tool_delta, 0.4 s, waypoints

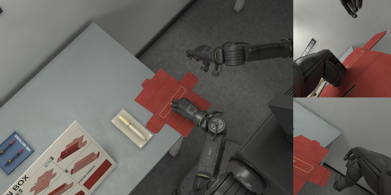R 169 1382 602, -19 98 -11, -73 -7 68, 30, tips 13 10 91, 13 69 91, 5 37 62, -9 34 56, -18 33 50. L 94 1457 465, -53 79 31, 58 61 -54, 0, tips 18 -37 67, 15 -39 104, 5 -37 62, -9 -34 56, -19 -33 50. Base. Camera 1467, -1 95 32, 100 1 0

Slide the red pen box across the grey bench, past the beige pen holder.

R500500500500500500499t500500500i500500500m500500499r500500500l500500500 L494541472501500500500t500500500i501504498m500500500r500500500l500500500 B500500500
